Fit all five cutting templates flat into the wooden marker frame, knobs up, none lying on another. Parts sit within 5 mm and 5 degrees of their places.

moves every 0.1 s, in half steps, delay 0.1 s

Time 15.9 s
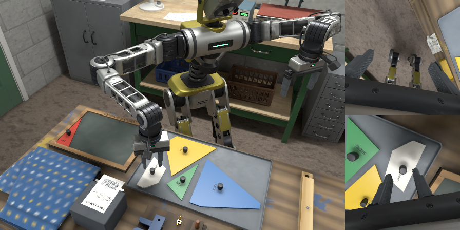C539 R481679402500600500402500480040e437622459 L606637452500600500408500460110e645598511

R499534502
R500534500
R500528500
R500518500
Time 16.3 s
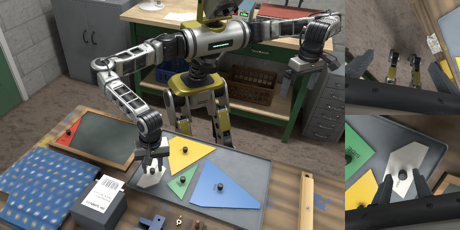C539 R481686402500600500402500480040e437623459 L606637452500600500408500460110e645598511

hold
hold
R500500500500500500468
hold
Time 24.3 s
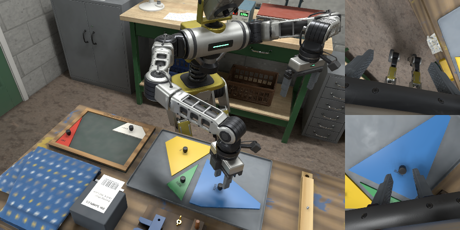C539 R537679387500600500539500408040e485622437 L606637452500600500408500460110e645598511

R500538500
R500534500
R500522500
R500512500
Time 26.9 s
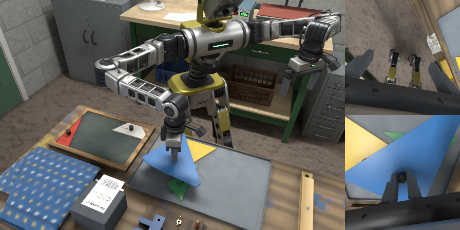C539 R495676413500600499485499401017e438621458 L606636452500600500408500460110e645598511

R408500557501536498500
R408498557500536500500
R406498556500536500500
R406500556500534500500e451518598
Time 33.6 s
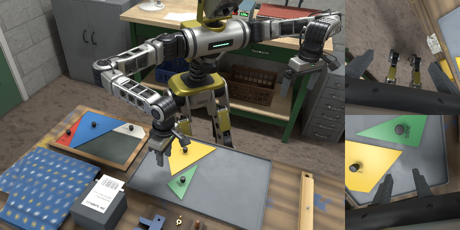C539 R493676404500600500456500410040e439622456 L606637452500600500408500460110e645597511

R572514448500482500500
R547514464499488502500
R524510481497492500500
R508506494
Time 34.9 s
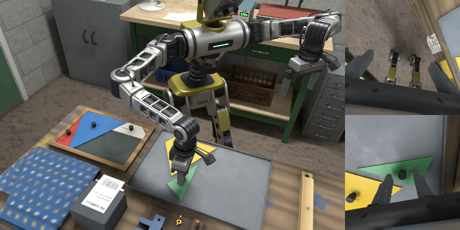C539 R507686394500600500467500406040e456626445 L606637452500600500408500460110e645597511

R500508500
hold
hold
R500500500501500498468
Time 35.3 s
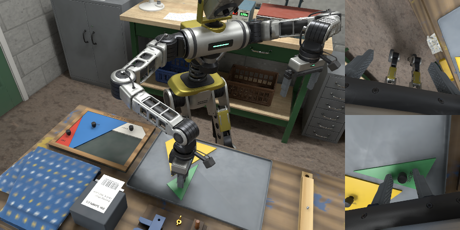C539 R507687394500600500467500406040e456626445 L606637452500600500408500460110e645597511

hold
hold
hold
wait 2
R500492500
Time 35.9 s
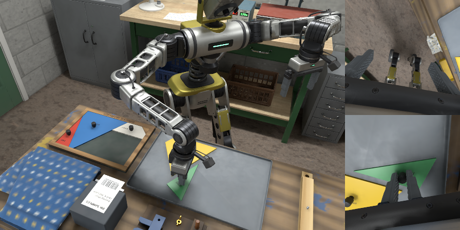C539 R507687394500600500467500405016e456626445 L606637452500600500408500460110e645597511

R499480502
R496462505500506500500
R491452508500516500500
R477456517500536500500
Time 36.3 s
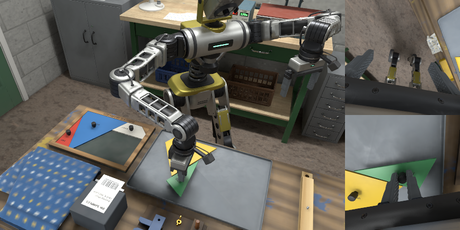C539 R506680394501600500462500407016e454624445 L606637452500600500408500460110e645597511

R464470529502554501500
R454484537500566500500
R452496540499574502500e446496538
R449500540499578502500e449496540
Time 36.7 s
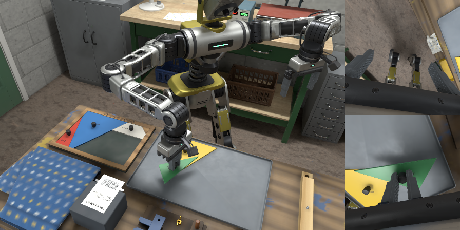C539 R498676401500600499430500429016e447623450 L606637452500600500408500460110e645597511

R449502540500578500500e450500542
R449500543500578500500e452500546
R449498543500578500500
R450500542498578499500
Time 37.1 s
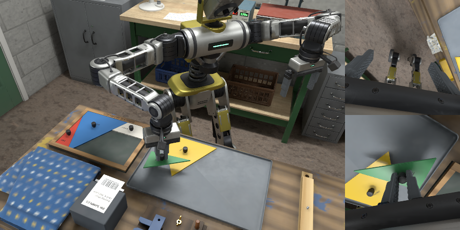C539 R486676411500600498401499486016e434622461 L606637452500600500408500460110e645597511

R449500540498578499500
R449500540500578500500
R449500543500578500500
R450500542498578499500
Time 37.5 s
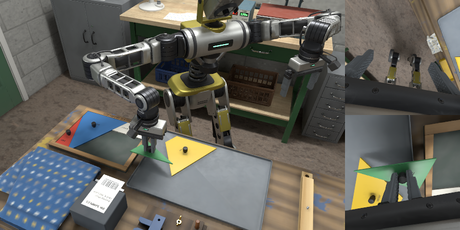C539 R475676420499600498409500542016e426624473 L606637452500600500408500460110e645597511

R449500540498576499500
R448500542498576499500
R450500542498576499500
R453504539498574499500
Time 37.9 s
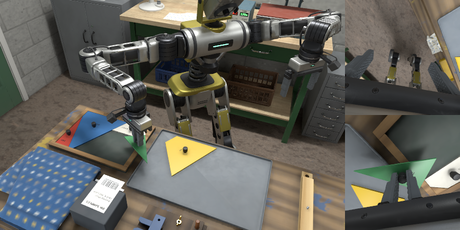C539 R464676428499600496446503584016e419625486 L606637452500600500408500460110e645597511

R457512534498566499500e484508555
R469524526498546499500e489510543 Le500504497
R481530515498528499500
R493526505500512500500
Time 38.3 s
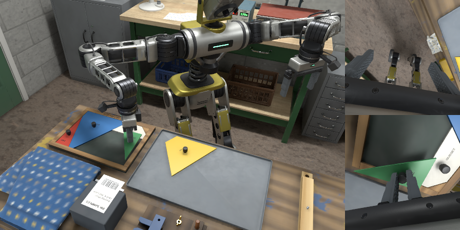C539 R458680434499600496478504597016e417626494 L606636452500600500408500460110e645598511

R499520502
R500510500500500500500
hold
hold
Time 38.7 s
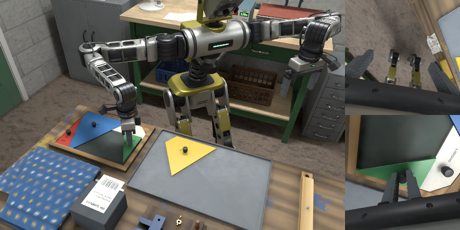C539 R457684434499600496481504598016e417626496 L606637452500600500408500460110e645598511

hold
R500506500
R500514500
R503512500
R507504501500500497500
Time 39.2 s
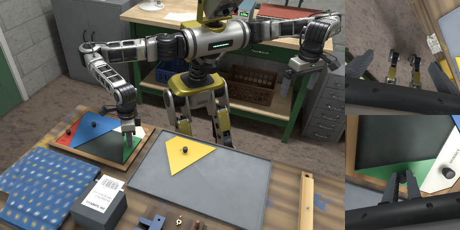C539 R457685434498600496481504598016e417626496 L606637452500600500408500460110e645598511

R506500502501500498500
hold
R502502501504500498500
R503504500505500497500
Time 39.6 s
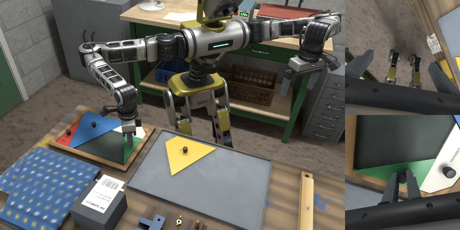C539 R458686434499600496481504598016e417626495 L606637452500600500408500460110e645598511

R500506500505500497500
R500506500504500498500
R500504500
hold
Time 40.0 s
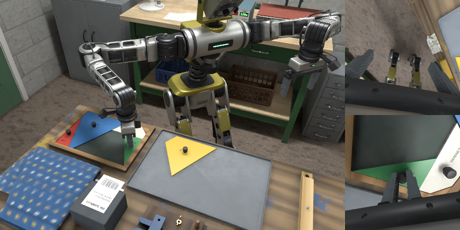C539 R458686434500600500481500598016e417625494 L606637452500600500408500460110e645598511

hold
R500502500500500500512
hold
hold
hold
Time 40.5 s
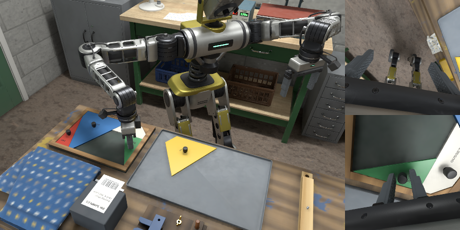C539 R458687434500600500481500598028e417625494 L606637452500600500408500460110e645598511

R500496500500500500512
R500486500
R507470498500498500500
R520454496500494500500
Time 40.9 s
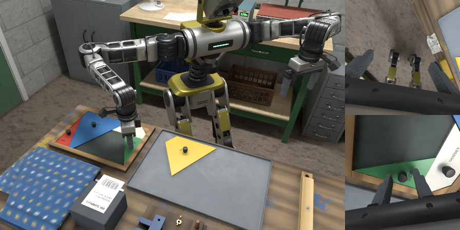C539 R458685434500600500481500598040e417625494 L606637452500600500408500460110e645598511

R545452494500486500500
R574462491500478500500
R598478488500470500500
R610490487500466500500
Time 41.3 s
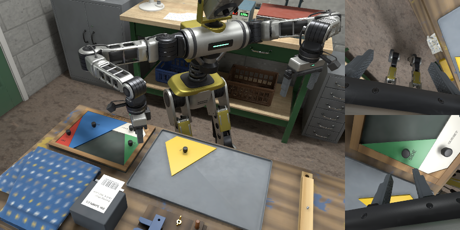C539 R473676432500600500466500594040e421624483 L606637452500600500408500460110e645598511

R612498487500466500500
R614502485500466500500
R611504485500466500500e566488412 Le502500501
R604510487501468498500
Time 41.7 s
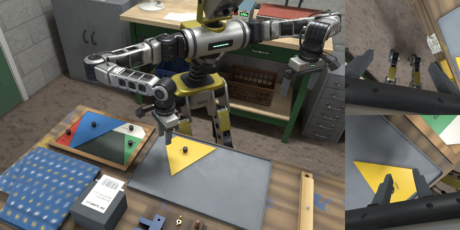C539 R494676430500600500446500584040e429624467 L606637452500600500408500460110e645598511

R584512489500474500500
R556514493500482500500
R528510495
R508506499500498497500
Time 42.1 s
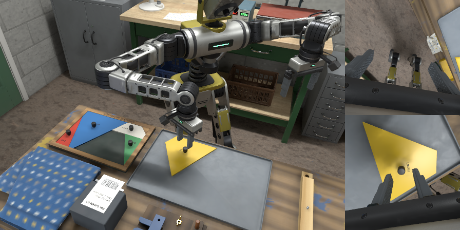C539 R509678428499600500432499574040e442622454 L606637452500600500408500460110e645598511

hold
hold
hold
R500514500
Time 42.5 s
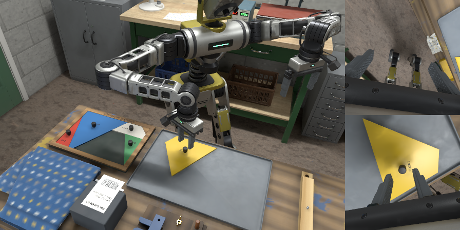C539 R510679428500600500432500574040e442623453 L606637452500600500408500460110e645598511

R498528499
R498536499
R500536500
R502528501
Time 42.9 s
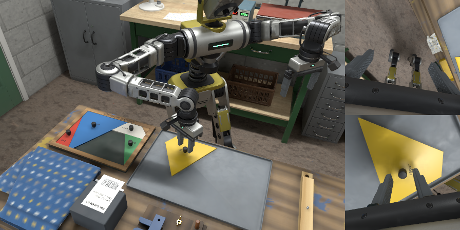C539 R510685428500600500432500574040e442625453 L606637452500600500408500460110e645598511

R500516500
R500506500
hold
hold
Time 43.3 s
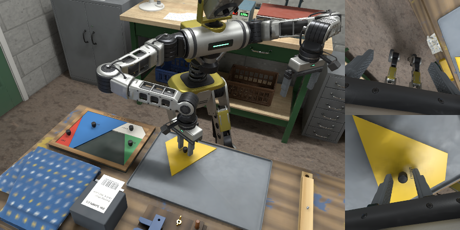C539 R510687428500600500432500574040e443625453 L606637452500600500408500460110e645598511

R500500500500500500468
hold
hold
hold
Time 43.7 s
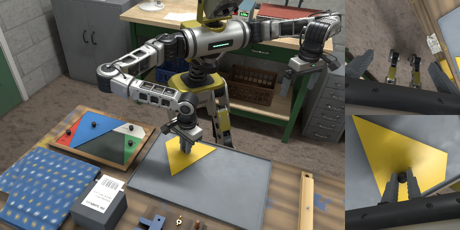C539 R510687428500600500432500574017e443625453 L606637452500600500408500460110e645598511

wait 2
R500490500
R497478500
R490460499500504500500
R477448502500510500500
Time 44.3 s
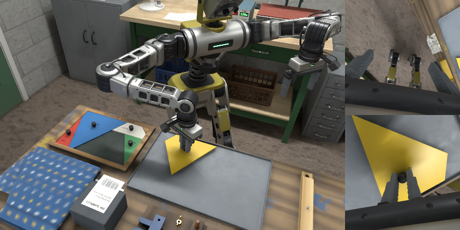C539 R509683428500600500433500574017e442624454 L606637452500600500408500460110e645598511

R454454505500520500500
R429468505500528500500
R413486506500534500500
R408494505501538498500
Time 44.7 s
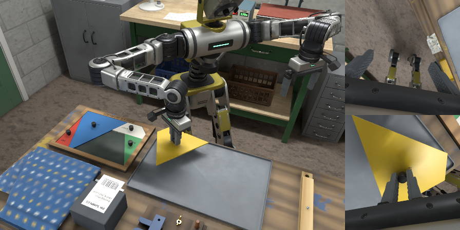C539 R498676429501600500445500584017e435623460 L606637452500600500408500460110e645598511

R406500508501538498500
R404500507500538500500
R404500507500540500500
R404500507503540500500
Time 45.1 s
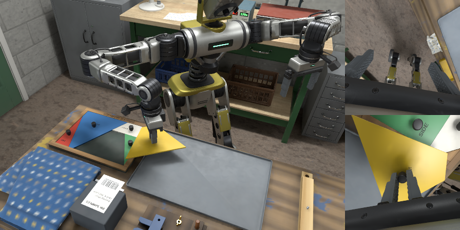C539 R475676430502600500475501597017e422624480 L606637452500600500408500460110e645598511

R406500508503538500500e473508567
R407498506500538500500e479512564 Le500504497
R405498505500538500500
R405500505501538498500
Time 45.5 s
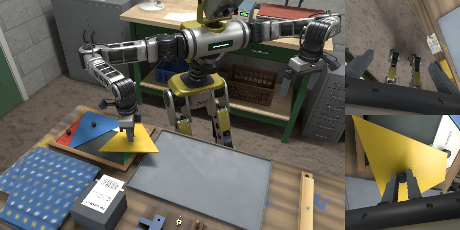C539 R457676431503600500500500600017e418626491 L606636452500600500408500460110e645599511

R408506508503536500500
R418510506501534498500
R441520504500526500500
R463530503500516500500e498506517
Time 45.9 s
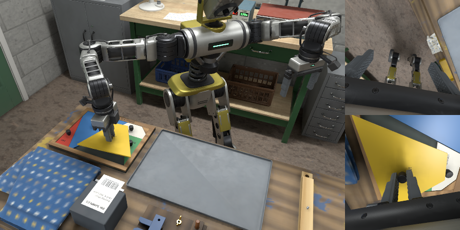C539 R438678433504600500527498596017e416626502 L606637452500600500408500460110e645598511

R483528501
R494518500
R500508500
hold
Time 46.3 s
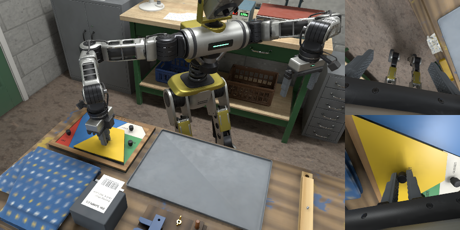C539 R436683433504600500530498595017e415626503 L606637452500600500408500460110e645598511

R500500500
hold
R500500500
R500506500
R498514499
R494510498
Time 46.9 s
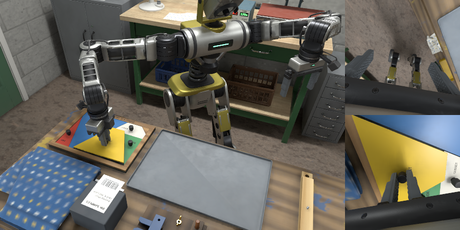C539 R436684433504600500530498595017e415626502 L606637452500600500408500460110e645598511

R491504498
hold
R496502499500500503500
R498502499499500504500
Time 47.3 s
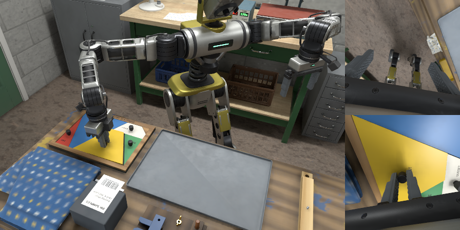C539 R435685433504600501530498595017e415626502 L606637452500600500408500460110e645598511

R498504499498500506500
R500506497
R501508498
R501506498500500503500
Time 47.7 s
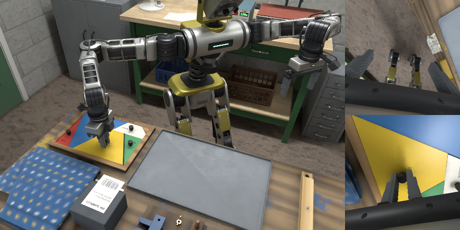C539 R435686433501600500530500595017e415626502 L606637452500600500408500460110e645598511

hold
hold
R500500500
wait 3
R500500500500500500511
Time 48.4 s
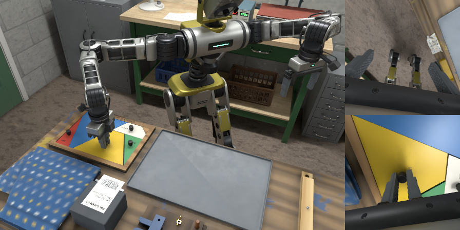C539 R435686433500600500530500595017e415626502 L606637452500600500408500460110e645598511

hold
hold
hold
R500500500500500500512
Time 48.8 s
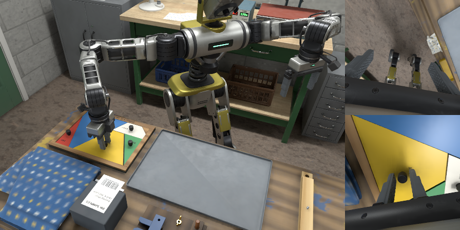C539 R435686433500600500530500595028e415626502 L606637452500600500408500460110e645598511

R500496500
R500488500500500500520
R505472504
R508456509
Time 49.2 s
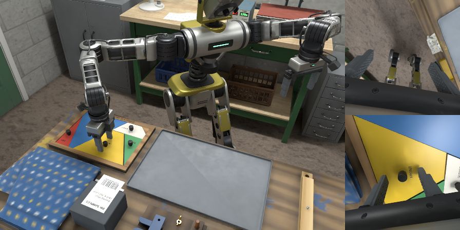C539 R435685433500600500530500595060e415626502 L606637452500600500408500460110e645598511

R517446523
R525442538
R532440546
R533442547e500508521
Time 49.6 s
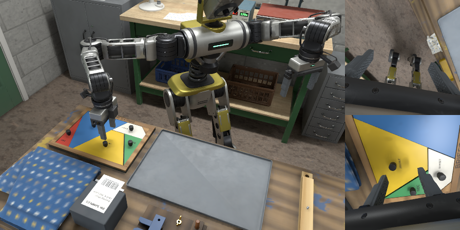C539 R439673439500600500530500595060e415626506 L606637452500600500408500460110e645598511

R527444536e499498510
R517446523e499482504
R508464512e499482502
Re498492499
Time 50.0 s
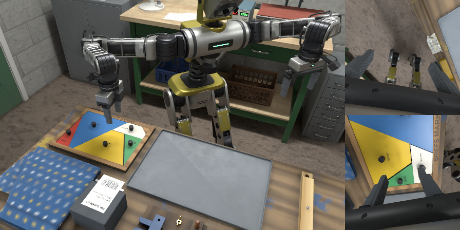C539 R444661446500600500530500595060e415625509 L606636452500600500408500460110e645598511

R500498500
hold
hold
hold
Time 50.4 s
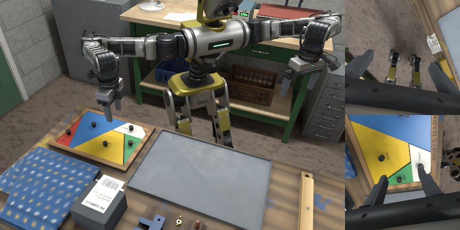C539 R444660446500600500530500595060e415624509 L606637452500600500408500460110e645598511

hold
hold
hold
hold
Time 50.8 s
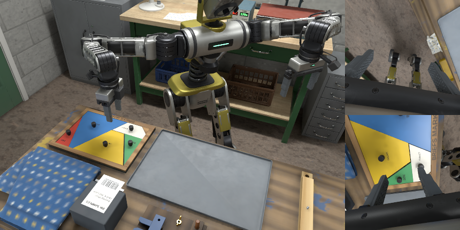C539 R444660446500600500530500595060e415624509 L606637452500600500408500460110e645598511

hold
hold
hold
hold
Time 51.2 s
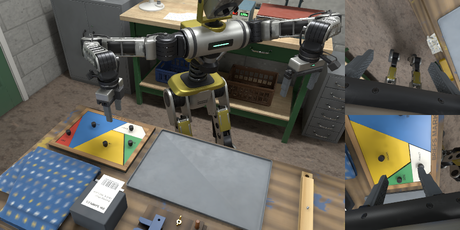C539 R444660446500600500530500595060e415624509 L606637452500600500408500460110e645598511

done
